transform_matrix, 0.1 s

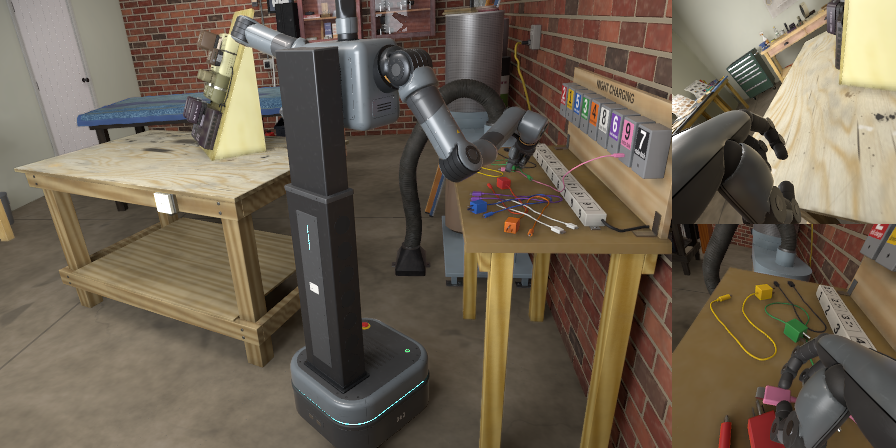R 492 -289 911, -18 34 -92, 95 30 -8, 5, tips 17 30 107, 25 59 109, 6 45 63, -13 42 57. L 183 523 1061, -5 17 -98, 81 -56 -14, 14, tips 17 -25 108, 26 -67 109, 6 -44 75, -13 -40 66. Base. Camera -971 -1144 1438, 58 72 -39, 76 -65 -8
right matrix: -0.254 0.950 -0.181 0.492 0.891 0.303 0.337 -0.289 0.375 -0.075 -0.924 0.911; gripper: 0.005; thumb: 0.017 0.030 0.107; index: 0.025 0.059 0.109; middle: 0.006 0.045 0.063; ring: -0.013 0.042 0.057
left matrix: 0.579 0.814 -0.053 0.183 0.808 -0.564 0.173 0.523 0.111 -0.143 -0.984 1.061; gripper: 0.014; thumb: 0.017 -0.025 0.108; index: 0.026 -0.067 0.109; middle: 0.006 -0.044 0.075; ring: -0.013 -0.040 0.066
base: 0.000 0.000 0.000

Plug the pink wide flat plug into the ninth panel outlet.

right matrix: -0.254 0.950 -0.180 0.492 0.892 0.302 0.337 -0.289 0.375 -0.075 -0.924 0.911; gripper: 0.000; thumb: 0.019 0.042 0.102; index: 0.024 0.048 0.102
left matrix: 0.579 0.814 -0.053 0.182 0.808 -0.564 0.173 0.523 0.111 -0.143 -0.983 1.061; gripper: 0.013; thumb: 0.017 -0.026 0.108; ring: -0.013 -0.040 0.067
